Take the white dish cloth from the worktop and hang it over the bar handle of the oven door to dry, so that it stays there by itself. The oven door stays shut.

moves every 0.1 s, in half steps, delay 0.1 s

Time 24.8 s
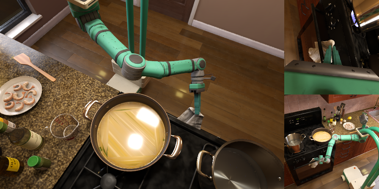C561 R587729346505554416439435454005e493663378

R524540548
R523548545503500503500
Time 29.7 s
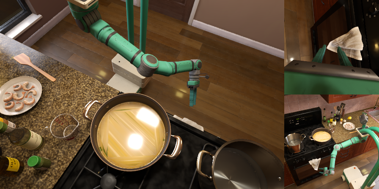C561 R596772378501562422445435448050e512690401

hold
hold
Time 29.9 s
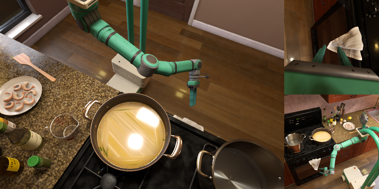C561 R596772378501562422445435448050e512690401

hold
hold
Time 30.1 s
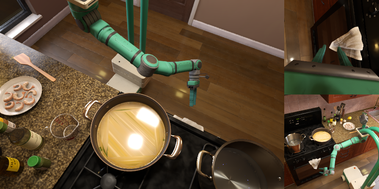C561 R596772378501562422445435448050e512690401

hold
hold
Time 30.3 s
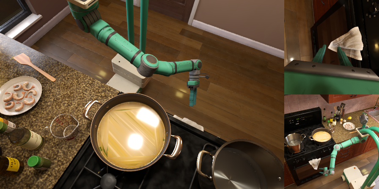C561 R596772378501562422445435448050e512690401

hold
hold
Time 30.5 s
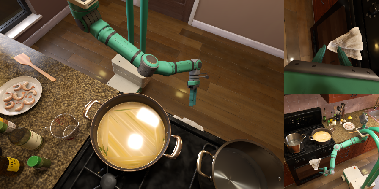C561 R596772378501562422445435448050e512690401

hold
hold
